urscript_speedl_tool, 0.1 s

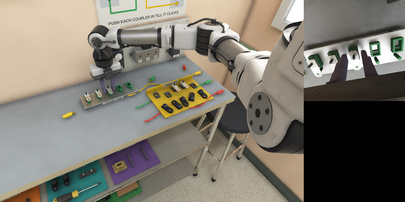R -165 520 609, 0 100 0, 87 0 49, 30. Base. Camera 561, 2 69 72, 100 -3 0

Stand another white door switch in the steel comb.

speedl(in_tool([0.001, 0.000, -0.041, 0.00, 0.00, 0.00]), a=5)
rq_move(186)
set_base([0.000, 0.000, 0.00])
